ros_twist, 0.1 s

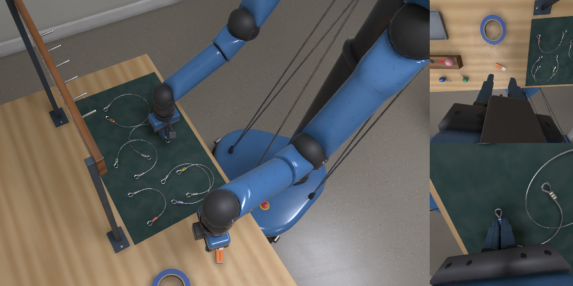R 510 -71 13, 0 0 -100, 97 25 0, 7. L 505 389 260, 0 0 -100, 0 -100 0, 34. Base. Camera 671 603 1192, -24 -44 -87, -95 29 12

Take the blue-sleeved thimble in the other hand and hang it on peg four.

right_twist: {linear: {x: 0.010, y: -0.015, z: 0.075}, angular: {x: 0.27, y: 0.16, z: 0.00}}
right_gripper: {position: 0.000}
left_twist: {linear: {x: -0.002, y: -0.021, z: 0.009}, angular: {x: -0.03, y: -0.27, z: -0.09}}
left_gripper: {position: 0.034}
cmd_vel: {linear: {x: 0.000, y: 0.000}, angular: {z: 0.00}}
